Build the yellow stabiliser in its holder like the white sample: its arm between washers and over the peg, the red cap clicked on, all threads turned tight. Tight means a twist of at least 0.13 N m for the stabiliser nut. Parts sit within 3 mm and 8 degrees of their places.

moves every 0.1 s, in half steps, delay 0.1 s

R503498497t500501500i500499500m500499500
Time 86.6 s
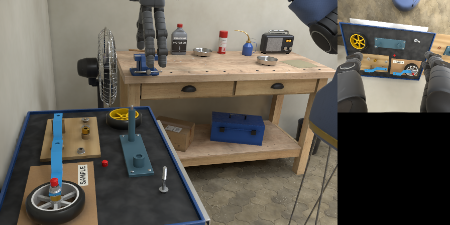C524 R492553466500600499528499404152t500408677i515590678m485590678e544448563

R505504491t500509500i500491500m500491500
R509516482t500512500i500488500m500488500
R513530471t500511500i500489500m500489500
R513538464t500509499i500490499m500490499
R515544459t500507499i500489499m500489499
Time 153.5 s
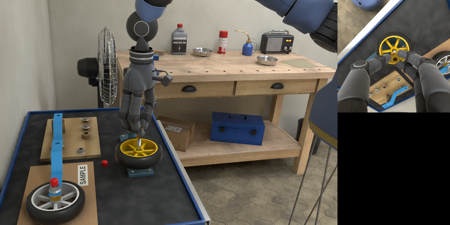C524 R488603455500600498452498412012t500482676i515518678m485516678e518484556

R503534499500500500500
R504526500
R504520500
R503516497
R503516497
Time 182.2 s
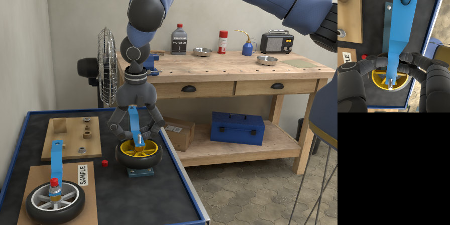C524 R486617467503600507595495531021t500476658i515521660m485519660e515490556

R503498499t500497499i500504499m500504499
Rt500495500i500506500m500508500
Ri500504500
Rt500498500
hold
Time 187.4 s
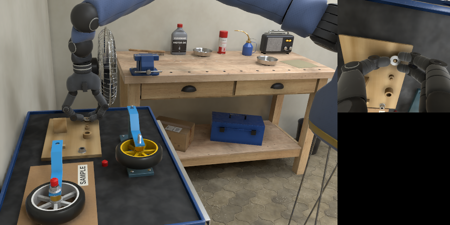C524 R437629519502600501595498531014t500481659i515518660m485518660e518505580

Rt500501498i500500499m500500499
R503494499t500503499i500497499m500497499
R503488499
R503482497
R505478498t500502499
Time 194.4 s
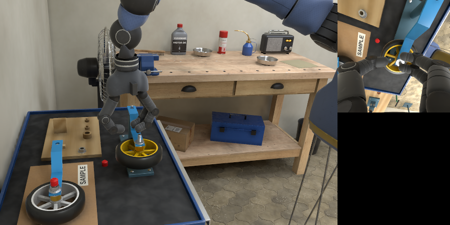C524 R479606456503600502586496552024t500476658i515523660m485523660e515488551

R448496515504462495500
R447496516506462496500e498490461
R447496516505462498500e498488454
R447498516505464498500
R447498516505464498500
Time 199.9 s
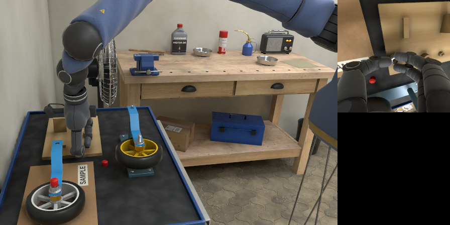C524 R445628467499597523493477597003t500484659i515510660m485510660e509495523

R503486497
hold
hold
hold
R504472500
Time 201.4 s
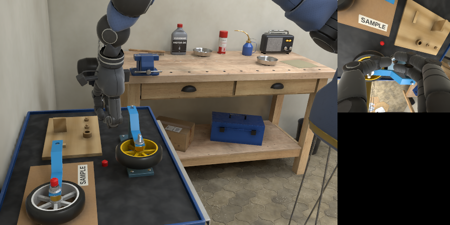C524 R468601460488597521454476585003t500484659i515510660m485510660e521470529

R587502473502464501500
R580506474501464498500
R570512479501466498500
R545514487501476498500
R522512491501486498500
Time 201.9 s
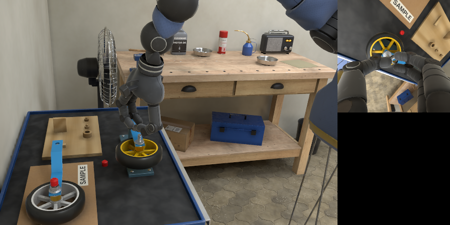C524 R488604454481597518429474566003t500484659i515510660m485510660e524465530

R506508496
R503504497
hold
R504498500
hold
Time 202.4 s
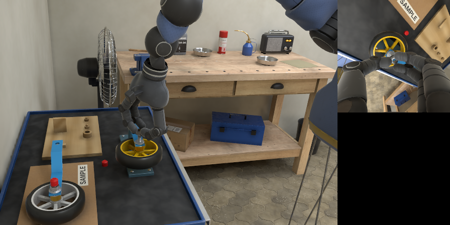C524 R489606454482597518427475563003t500484659i515510660m485510660e524466529

hold
R503502499499500502500
R503508499
R503512499
R503512499e483528506
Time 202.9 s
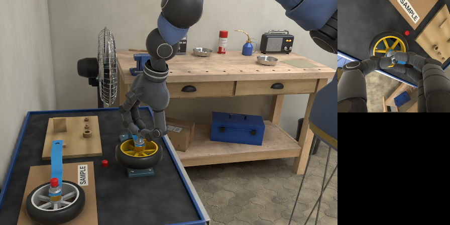C524 R489607454481597517427474563003t500484659i515510660m485510660e524466529

R503514499e479536511
R503514499e479536511
R503508499e485526507
R503504499
hold
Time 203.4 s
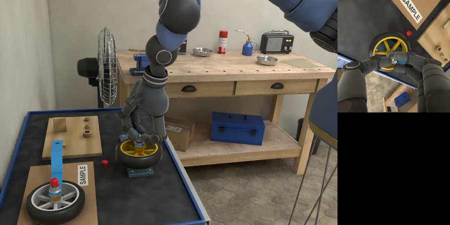C524 R489610454481597517427474563003t500484659i515510661m485510661e520472531

hold
hold
Rt500502499i500497499m500498499
R503502499498498499500t500500501i500499500m500499500
R502502501491500490500t500498500i500502500m500502500
R502502501482502478500t500497500i500503500m500503500
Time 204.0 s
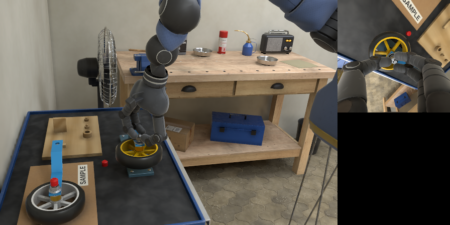C524 R489611453481597516426476563003t500484659i515510660m485510660e520473532

R499502504478502473500t500495500i500505500m500505500
R497500501478500475500t500492501i500510500m500510500
R500498500485500484500t500492501i500510500
Rt500493501i500506500m500506500
Rt500501500i500502500m500502500
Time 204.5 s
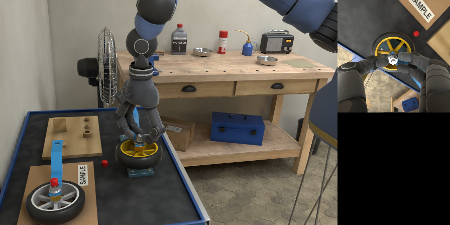C524 R488611454500600501425500566021t500476659i515520660m485519660e518480548

Ri500499500
Rt500508500i500495500m500495500
Rt500507500
R503498499i500495500m500495500
Rt500499500i500495500m500495500
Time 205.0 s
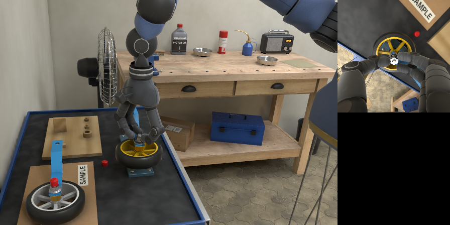C524 R489611454500600500425500566013t500482659i515517660m485517660e518480549

R503498497500502500500i500498500m500495500
Rt500500498i500499499m500499499
Rt500503498i500499498m500499498
R503498499500502500500t500505498i500498498m500498498
R503498499500510500500
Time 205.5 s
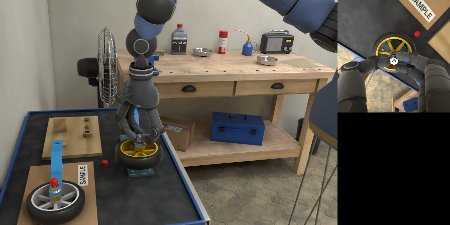C524 R489611454500600500425500567011t500481658i515515660m485514660e518480549

R503496499500542500500i500496499
R503498499499580502500e492522510
R503498499499600502500i500496498m500496498
R503498499500602500500t500505498i500496498m500495498
R501498498500600500500t500505497
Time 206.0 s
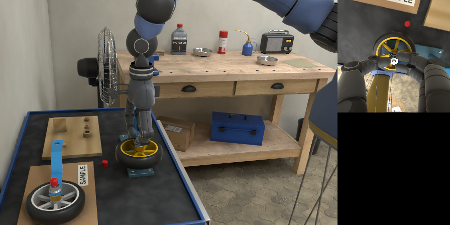C524 R489611453500600500474500597011t500482659i515515660m485515660e517484551

R501498496500600500500e491526507
R503498499500602500500
R503498499502602501500
R503498499502602501500e489530507
R503498499499602502500
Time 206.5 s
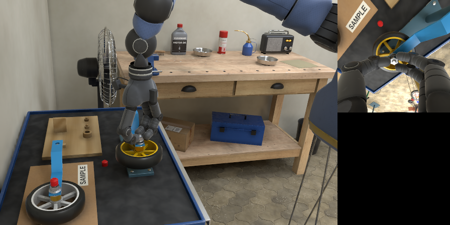C524 R488611453500600500561500579010t500482659i515515660m485514660e514491553

R503498499499602502500e493524508
R503498499500600500500
R503498499500600500500
R502498501500602500500e493524506
R502498501500602500500
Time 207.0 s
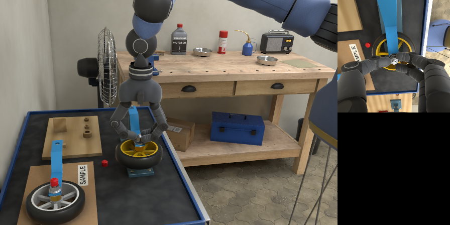C524 R488611454500600499600500499010t500482659i515515660m485514660e512497555

R503498499500600500500
R503498499502600501500e493524506
R503498499502602501500
R504498500500602500500e495520502
R504498500500600500500
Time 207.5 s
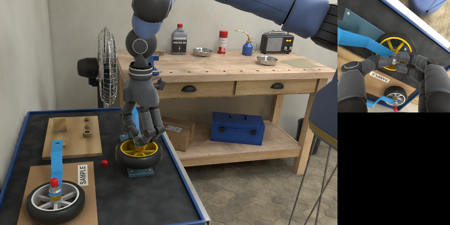C524 R488611454500600500560500420010t500482659i515515660m485514660e511502556

R504498500500596500500e501494496
R503498499500594500500e504484495
R503498499501596503500
R504498500499600502500e497516503
R504498500500598500500
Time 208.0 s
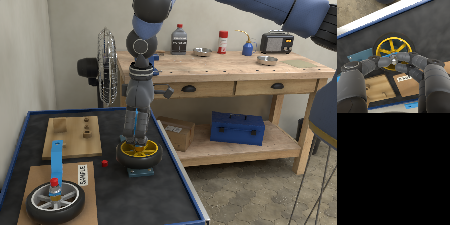C524 R489611454500600500476500403010t500482659i515515660m485514661e511502556

R503498499500594500500e501496498
R503498497500594500500e502488494
R505498498500598500500
R505498498500588500500e497514503
R503498499500552500500
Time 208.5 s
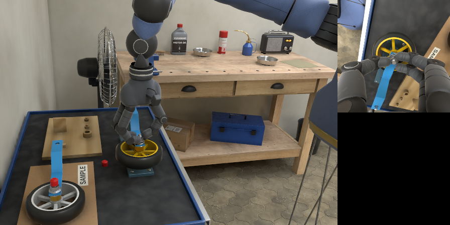C524 R489611454500600500410500456010t500482659i515515660m485514660e511502557

hold
Rt500504498m500496498
Ri500497499
Rt500502499i500498499m500498499
Rt500501500i500499500m500499500e503490499
Rt500499500i500501500m500501500
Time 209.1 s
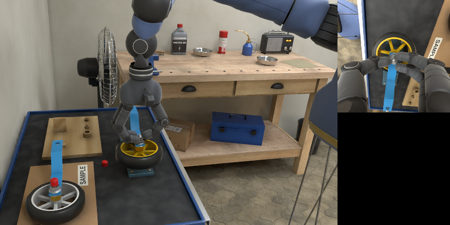C524 R489611454500600500405500470010t500482659i515515660m485514661e511503557

Rt500497500i500503500m500503500e504482495
R503498499500486500500t500496500i500504500m500504500e506478496
R503496499500448500500i500504500m500504500
R503496499500416500500t500499500i500503500m500504500e505484498
R502496501500402500500
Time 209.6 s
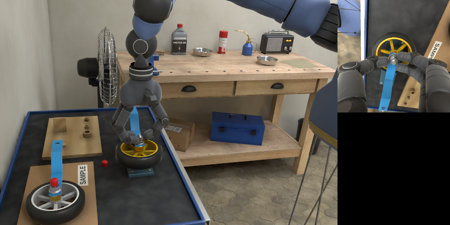C524 R489612454500600500411500455018t500478659i515518660m485518661e512497555

R502496501500400500500e507480494
R503498499500400500500
R501496496500400500500e505480493
R503496497500400500500
R503498499500400500500e505482491
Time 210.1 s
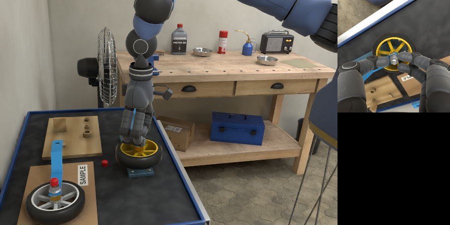C524 R488611454500600500480500402020t500478659i515520660m485521661e514492554

R503500499500404500500
R501496498500406500500
R503496499500406500500
R503496499500404500500
R503498499500402500500m500499499
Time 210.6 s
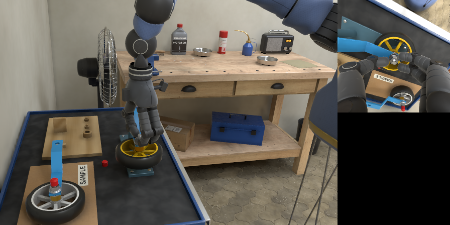C524 R488611454500600500563500422020t500478659i515520660m485521661e515487552

R503498497500400500500
R503496497500400500500e507478488
R503496499500400500500
R501496496500400500500e509476486
R503498499500400500500
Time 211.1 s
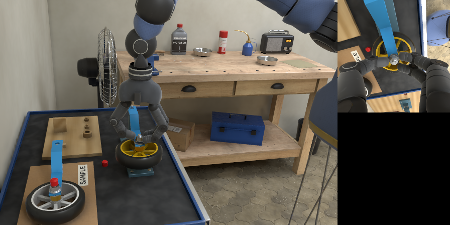C524 R488611454500600500600500501019t500478659i515520660m485520660e517481549

R503498497500400500500e509476486
R503496497500400500500
R503496499500400500500
R503498499500400500500e510476485
R503498499500400500500
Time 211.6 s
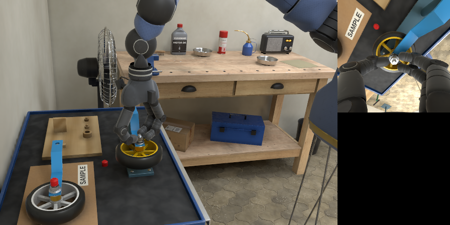C524 R488612453500600500560500580019t500478659i515520660m485520660e520474545

R505496498500400500500
R505496498500400500500e513476483
R503496499500398500500
R503496499500396500500e515472476
R503496499498396499500
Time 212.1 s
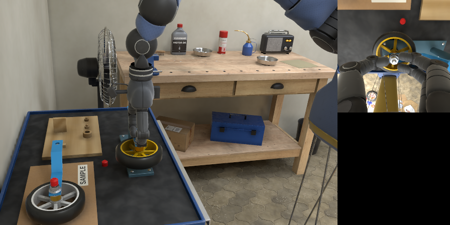C524 R489612453500600500473500596019t500478659i515520660m485520660e524467540

R504498500500400500500
R504498500500434500500e509484482
R503496499500474500500
hold
R503498499500500500500
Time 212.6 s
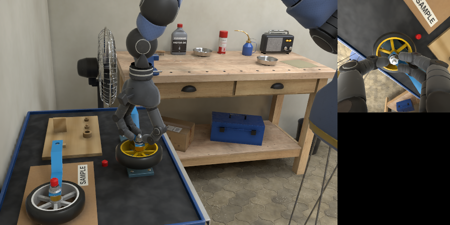C524 R489611453500600500418500558019t500478659i515520660m485520660e528460535

hold
Rt500504500i500496500m500497500
R503498499500502500500t500505500i500495500m500495500e491514507
R503498499500506500500t500505500i500495500e486520514
Rt500504500i500495500m500495500e488518510
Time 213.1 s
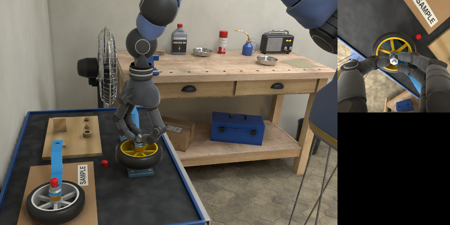C524 R489611453500600500419500558014t500481659i515517660m485518660e527461536

R503498499500504500500t500498500i500499500m500499500
Rt500501498i500499499m500499499
Rt500504497i500498498m500498498
R503496499502502501500i500497498m500497498
R503496499500508500500
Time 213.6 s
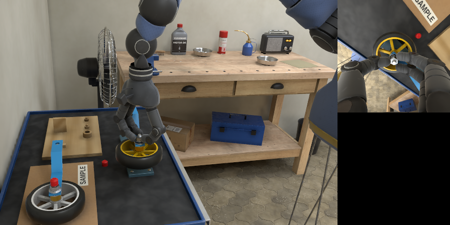C524 R489612453500600500420500561011t500481659i515515660m485516660e526463537

R503496499499540502500t500505497i500496498m500496498
R503496499499578502500
R503496499500598500500i500495498
R501496498500600500500t500506497m500495498e483534517
R501496498500600500500
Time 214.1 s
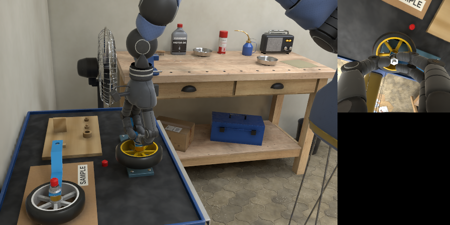C524 R489612454500600500457500590011t500481659i515515660m485516660e524467541

R503496497500600500500
R503498499500602500500e484532515
R503498499502602501500
R503498499502600501500
R503498499500600500500e486534516
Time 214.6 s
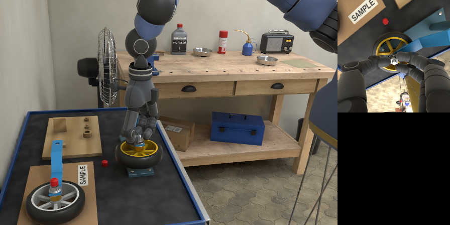C524 R488612454500600500545500589011t500481659i515515660m485515660e520474546

R503498499499602502500
R503498499500602500500
R503498499500600500500e488530510
R503498499500600500500
R503498499502600501500
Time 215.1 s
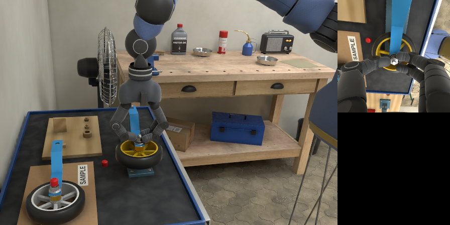C524 R488612454500600499598500518011t500481659i515515660m485515660e517482550

R503498499502602501500e489530513
R504498500500602500500
R504498500499600502500e492526510
R502498501500600500500
R503498499500600500500e492526505
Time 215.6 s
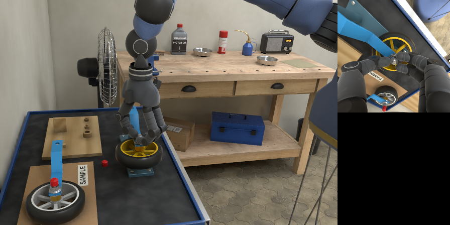C524 R488612454500600500574500433011t500481659i515515660m485515660e515489553

R504498500500602500500
R505498498502602501500
R504498500500600500500e492524504
R503498499500600500500
R503498499500602500500
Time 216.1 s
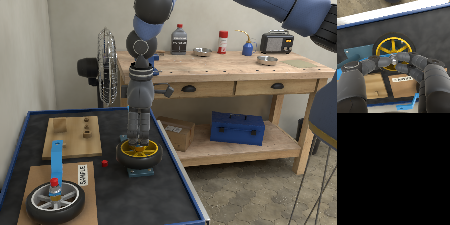C524 R488612454500600500492500400011t500481659i515515660m485515660e513495555

R503498499500602500500e492524504
R503498499502600501500
R505498498502600501500
R505498498499580502500
R503498499499540502500e499510504
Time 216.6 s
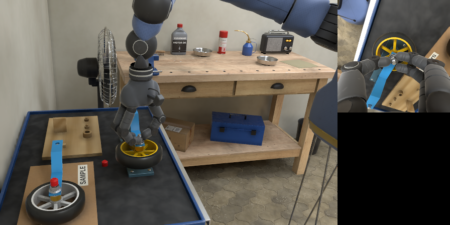C524 R489612454500600500416500446011t500481659i515515660m485515660e511501556

R503496499500510500500
hold
hold
Rt500503498i500498499m500498499e501494498
Rt500501500i500499500m500500501e504484495
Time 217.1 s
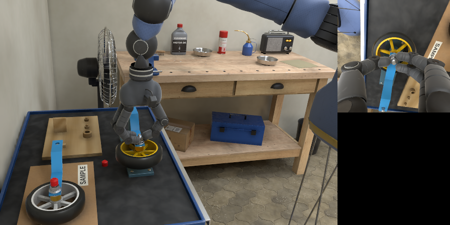C524 R489612454500600500408500462011t500481659i515515660m485515660e511501556

R503498499500498500500t500498500i500502500m500502500e506480496
R503498499500492500500t500497500i500503500m500503500e506482496
R503498499500458500500t500496500i500505500m500504500e505482498
R503496499500420500500
R503496499500402500500t500499500i500503500m500502500e505482498
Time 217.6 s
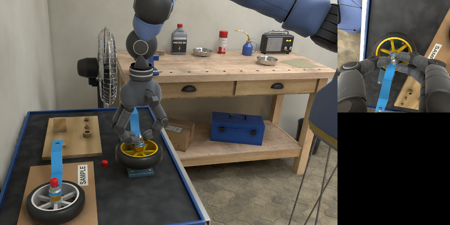C524 R489612454500600500413500450016t500479659i515517660m485518660e513496555

R503496499500398500500
R503496499500398500500e505482491
R503498499500398500500
R503498499500402500500e507478492
R503496499500406500500e504488495
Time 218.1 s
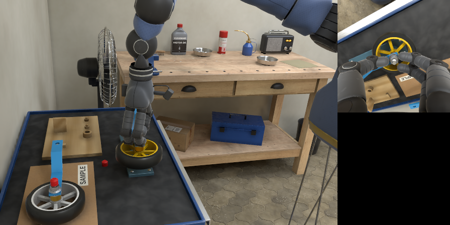C524 R488612454500600500486500401020t500478659i515520660m485520660e514490553

R501496498500410500500
R503498499500406500500
R503498499500402500500
R503498499500400500500e506482489
R503496497500400500500
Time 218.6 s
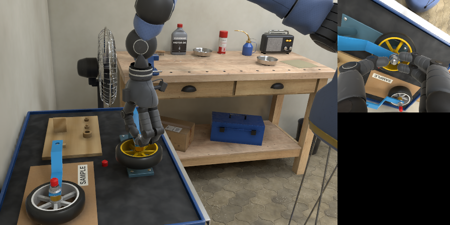C524 R488612454500600500566500425020t500478659i515520660m485520660e516486552

R503494497500398500500
R503498497500398500500e507478486
R501498498500400500500
R501496498500400500500e510474485
R503498499500400500500
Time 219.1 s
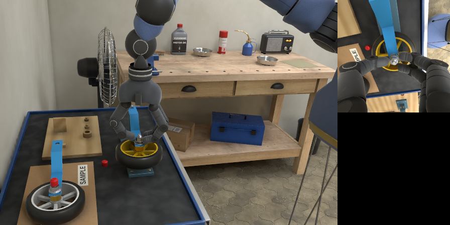C524 R488612454500600500600500508020t500478659i515520660m485520660e518479548

R503496497499398502500
R505498498500398500500e511474483
R503496499500400500500
R503496497500400500500
R505498498500400500500e511476481
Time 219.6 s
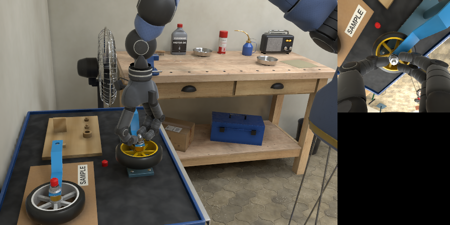C524 R488612453500600500554500584020t500478659i515520660m485520660e521472544

R503496499500398500500
R503496499500398500500
R503496499500400500500e513474477
R504496500500400500500
R505498498500398500500
